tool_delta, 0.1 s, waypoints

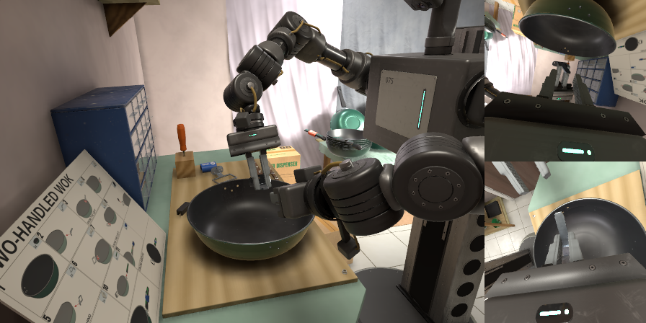R 31 288 596, 17 90 -41, -98 13 -13, 13. L 69 266 497, -33 43 84, -93 0 -36, 32. Base. Camera 475, -2 36 93, 100 5 0

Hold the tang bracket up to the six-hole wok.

R524495513500504475487 L499500499500500501500 B500500500
